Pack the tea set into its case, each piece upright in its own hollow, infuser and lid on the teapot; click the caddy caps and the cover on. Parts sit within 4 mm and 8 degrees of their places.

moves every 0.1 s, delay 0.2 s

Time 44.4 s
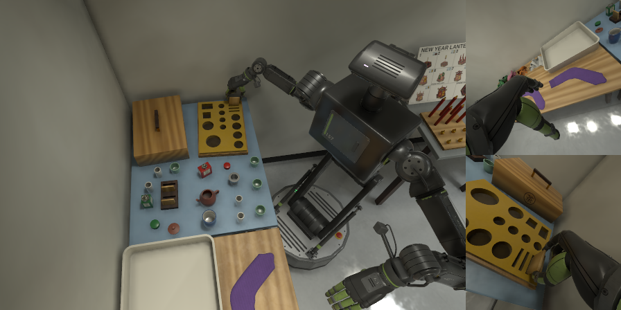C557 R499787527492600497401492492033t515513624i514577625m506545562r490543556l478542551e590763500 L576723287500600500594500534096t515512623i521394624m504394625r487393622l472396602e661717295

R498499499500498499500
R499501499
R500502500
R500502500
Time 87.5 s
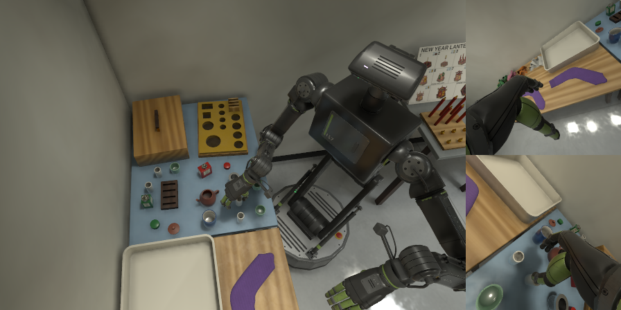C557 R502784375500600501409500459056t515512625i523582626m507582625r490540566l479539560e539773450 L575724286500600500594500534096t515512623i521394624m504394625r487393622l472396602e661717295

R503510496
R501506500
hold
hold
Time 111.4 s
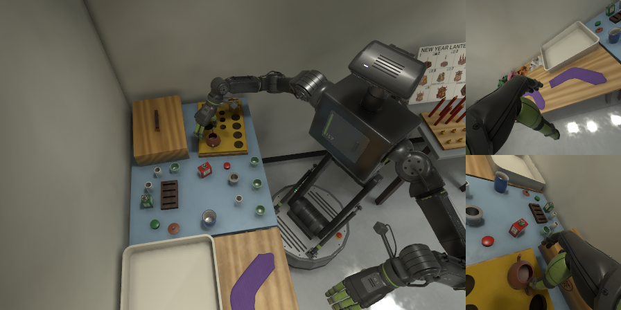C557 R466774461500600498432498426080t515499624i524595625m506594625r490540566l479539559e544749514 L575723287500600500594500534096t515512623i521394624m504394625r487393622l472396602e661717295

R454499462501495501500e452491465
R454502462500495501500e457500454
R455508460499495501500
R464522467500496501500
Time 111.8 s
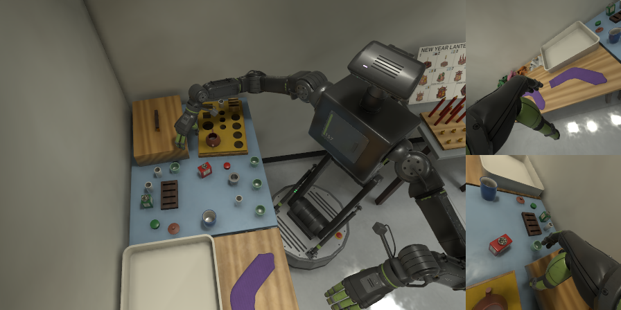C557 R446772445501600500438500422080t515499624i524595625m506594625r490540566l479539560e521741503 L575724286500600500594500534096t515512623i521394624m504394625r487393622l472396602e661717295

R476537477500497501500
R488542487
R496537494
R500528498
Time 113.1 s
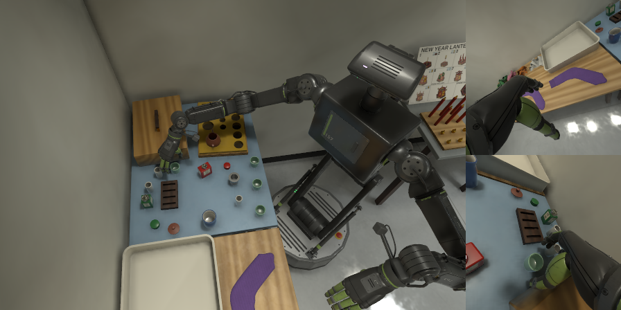C557 R429794430501600499443500418080t515499624i524595625m506594625r490540566l479539560e510746479 L575724286500600500594500534096t515512623i521394624m504394625r487393622l472396602e661717295

R501512499t499506500i500495500m500495500
R501510500t500506500i500495500m500495500
R501505500t500505500i500495500m500495500
R502502500t500505500i500495500m500495500
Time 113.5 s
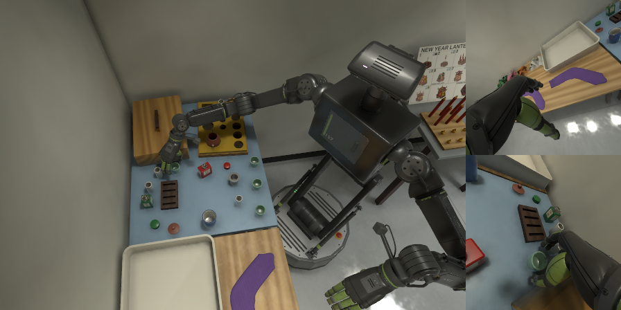C557 R429799430500600500443500418066t515507624i524588625m506588625r490540566l479539560e511748478 L575724286500600500594500534096t515512623i521394624m504394625r487393622l472396602e661717295

Rt500504500i500495500m500495500
R501499501t500504500i500495500m500495500
Rt500504500i500495500m500495500
Rt500504500i500495500m500495500
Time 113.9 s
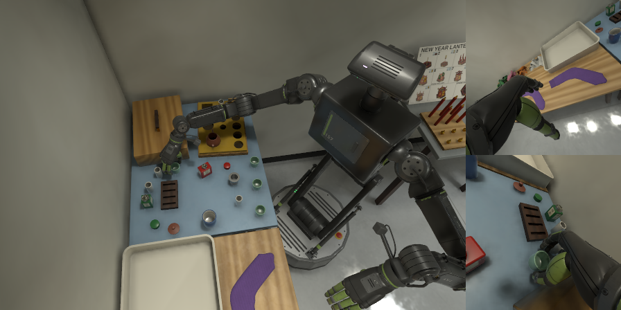C557 R430801429500600500443500418053t515514624i524582625m506582625r490540566l479539560e511748477 L575724286500600500594500534096t515512623i521394624m504394625r487393622l472396602e661717295

Rt500503500i500495500m500495500
Rt500503500i500495500m500495500
Rt500503500i500495500m500495500
Rt500499500i500498500m500495500
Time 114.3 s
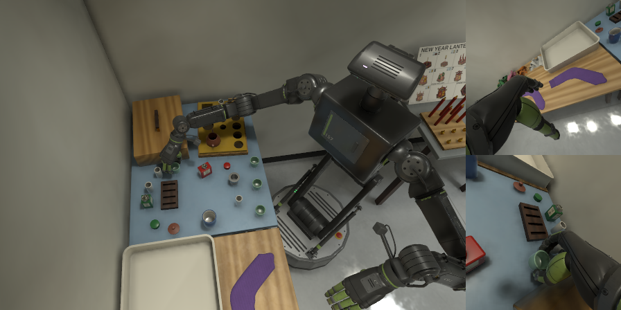C557 R429801430500600500443500418043t515518624i524575625m506575625r490540566l479539560e511748477 L575724286500600500594500534096t515512623i521394624m504394625r487393622l472396602e661717295

Rt500503500m500499500
Rt501509499i499497499m500498499r500500498l500500498
Rt501515498i499494499m500496498r500500497l501500497
Rt501515498i499493499m500494498
Rt501515497i499491498m500493498r500500497l501501497
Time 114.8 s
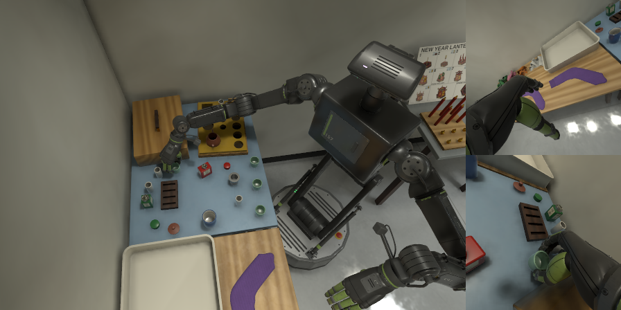C557 R429801430500600500443500418039t515518624i524573625m506572626r490540565l478539559e511748477 L575724286500600500594500534096t515512623i521394624m504394625r487393622l472396602e661717295

R501497500m500492498r500500497
R500492500l500500498
R500484500r500500497l500500498
R502470501
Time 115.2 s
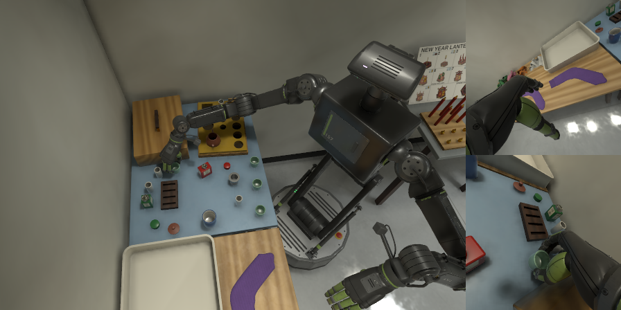C557 R430800430500600500443500418037t515520624i523572625m506572625r490540561l479540555e511748477 L575724286500600500594500534096t515512623i521394624m504394625r487393622l472396602e661717295

R505457503m500494498r500501497l500501498
R511447508
R519445515
R531455525r500501499l500501498
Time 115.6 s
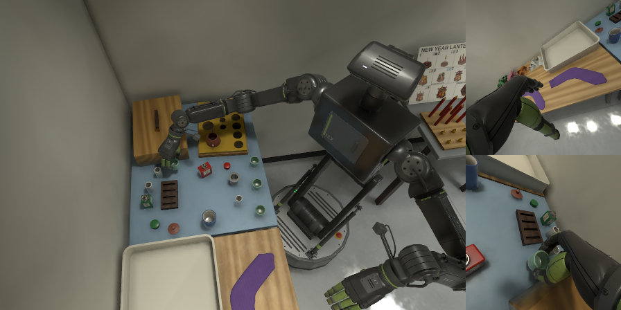C557 R430789430499600500443500418037t515520624i523572625m506571625r490540558l479540553e510745481 L575724286500600500594500534096t515512623i521394624m504394625r487393622l472396602e661717295

R541469533e525493545
R548484539e536504541
R550495541t500515497r500501499e544510536
R551501542e549512532
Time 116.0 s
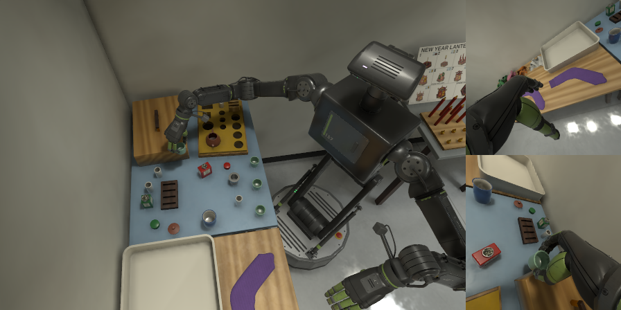C557 R442770440499600500443500418037t515520624i523572625m506571625r490542557l478542551e516741498 L575724287500600500594500534096t515512623i521394624m504394625r487393622l472396602e661717295

R551501541e551514525
R552500541
R552500542
R552501543
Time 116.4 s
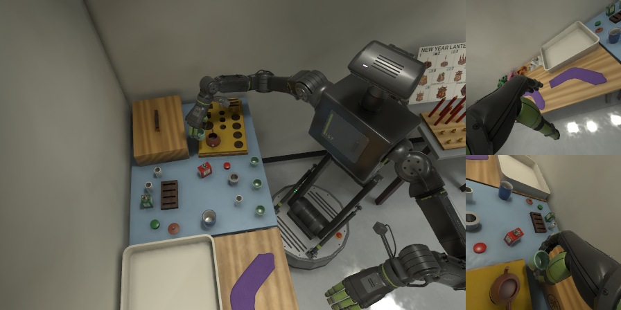C557 R463769457499600500443499418037t514520624i523572625m507572625r490542556l478542551e537746511 L575724287500600500594500534096t515512623i521394624m504394625r487393622l472396602e661717295

R551502543
R551506542
R548514539
R538528532
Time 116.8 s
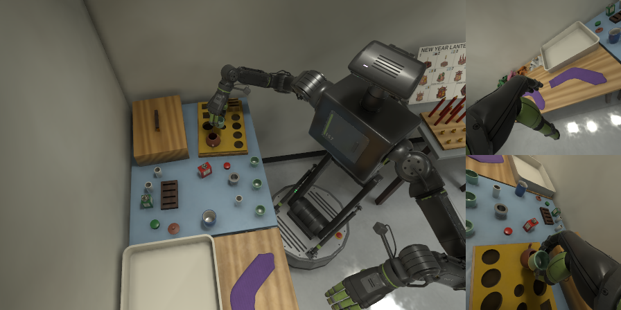C557 R484769475499600500443499418037t514520624i523572625m507572625r490542556l478542551e561752516 L575724287500600500594500534096t515512623i521394624m504394625r487393622l472396602e661717295

R527538523
R515538513
R507532505
R502522502t502515497i500493499m499493498r499501500
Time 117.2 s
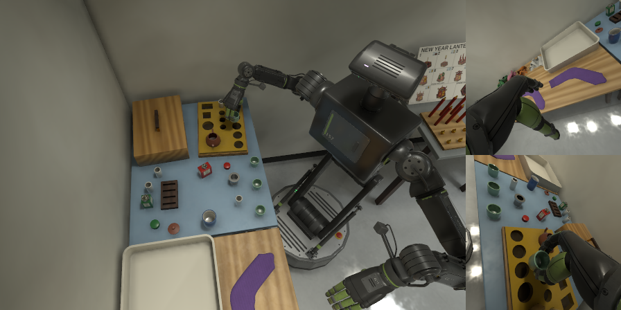C557 R501779489499600500443499418037t514520624i523572625m507572625r490542556l478542551e582755512 L576723287500600500594500534096t515512623i521394624m504394625r487393622l472396602e661717295

R500513501
R500506500
hold
hold
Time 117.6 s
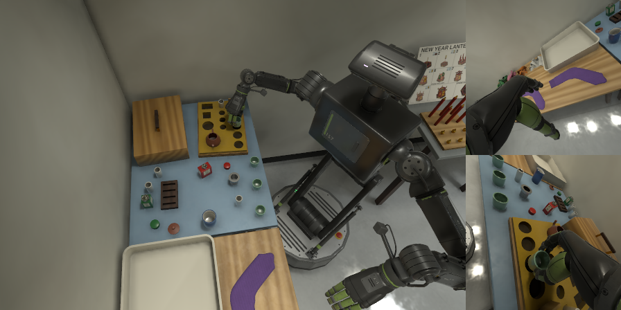C557 R502790490500600500443500418037t515520624i524572625m506572625r490543556l478542551e585757510 L575724287500600500594500534096t515512623i521394624m504394625r487393622l472396602e661717295

hold
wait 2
R499500501500500499500
R499501501
R499502500500500499500
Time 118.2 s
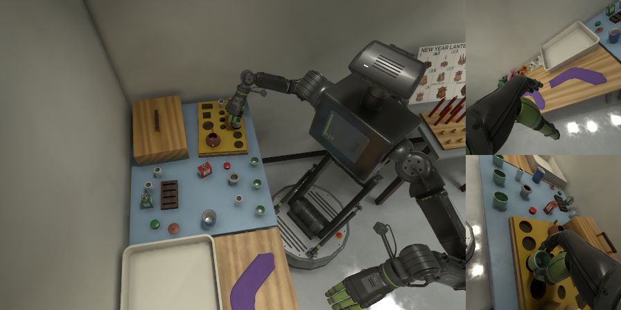C557 R502790490500600500443500418037t515520624i524572625m506572625r490543556l478542551e586757509 L575724287500600500594500534096t515512623i521394624m504394625r487393622l472396602e661717295

R499503500
R499504500
R500504500
R500504500
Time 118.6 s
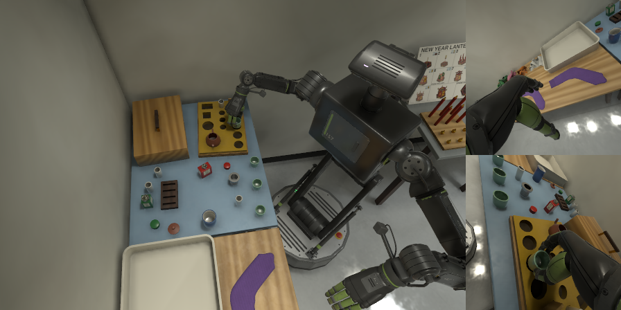C557 R502792491501600500443501418037t515520624i524572625m506572625r490543556l478542551e585757510 L575724287500600500594500534096t515512623i521394624m504394625r487393622l472396602e661717295

R500505500
R500505500
R500504500
R500504500
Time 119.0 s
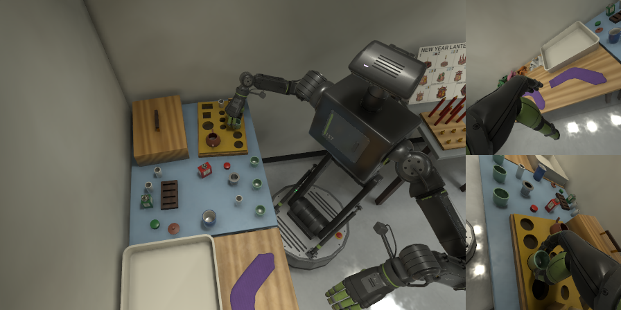C557 R502794490501600500443501418037t515520624i524572625m506572625r490543556l478542551e585758509 L575724287500600500594500534096t515512623i521394624m504394625r487393622l472396602e661717295

R500504500
R500504500
R500504500
R500504500
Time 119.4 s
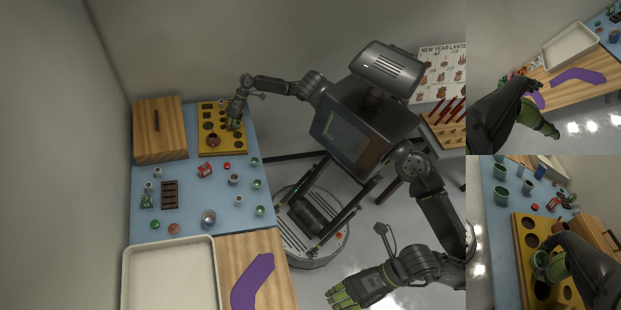C557 R502796490501600500443501418037t515520624i524572625m506572625r490543556l478542551e585758508 L575724287500600500594500534096t515512623i521394624m504394625r487393622l472396602e661717295

R500504500
hold
R500500500
hold
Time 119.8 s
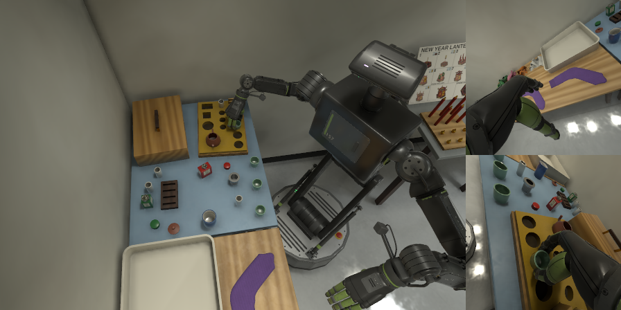C557 R502797490501600500443500418037t515520624i524572625m506571625r490543556l478542551e586759508 L576724287500600500594500534096t515512623i521394624m504394625r487393622l472396602e661717295

hold
hold
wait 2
Rt501513498m501494499
Rt500506499i499497499m500497499
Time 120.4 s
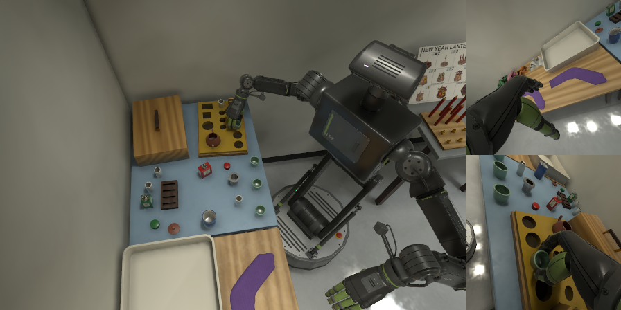C557 R502797490501600500443500418037t515520624i524572625m506572625r490543556l478542551e586759508 L576724287500600500594500534096t515512623i521394624m504394625r487393622l472396602e661717295

Rt500499500i500501500m500501500
Rt500498500i500503500m499503500
R500500501t500496500i500505500m500505500
R500498501t500488500i500514500m500513500r500499502l500499501
R500492500t500486500i500515500m500515500r500498506l501498505
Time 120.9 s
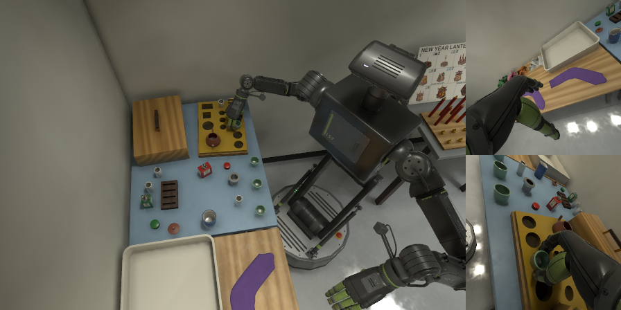C557 R502797490501600500443501418041t515518624i524574625m505574625r490543556l478542551e586759508 L576724287500600500594500534096t515512623i521394624m504394625r487393622l472396602e661717295

R500485498m500511500r500499504l500499504
R502476489500499500500r501497504l500500504
R505471478500497500500t500499500m501502500r501498504l501499504
R510479461500492500500l501499504
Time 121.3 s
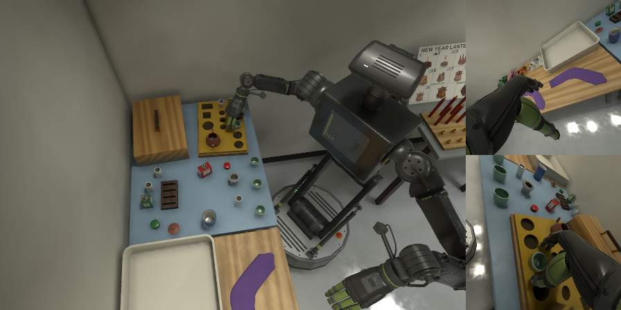C557 R502793490501600500443501418070t515504624i524589625m506589625r490541561l478540555e585758509 L575724287500600500594500534096t515512623i521394624m504394625r487393622l472396602e661717295

R514491447500488500500r500500502
R515498442500485500500r499501501l500500502
R514499441499483500500r499501501l500500501
R514499443499481500500r500501501e481509494
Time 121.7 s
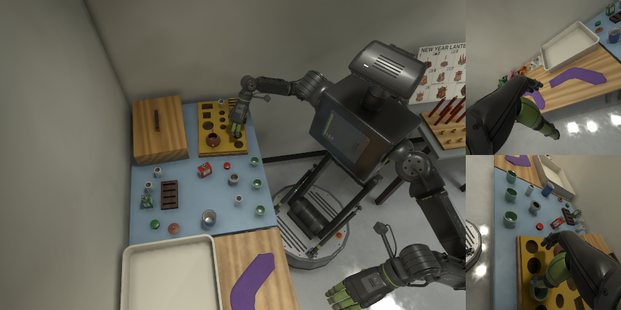C557 R507786472501600501454501411071t515504624i524590625m507590625r491539565l479539559e585758509 L576724287500600500594500534096t515512623i521394624m504394625r487393622l472396602e661717295

R514499444499481500500e476510492
R514499444499481500500e471510491
R514499444499481500500e466510489
R514499444499482500500e463512483
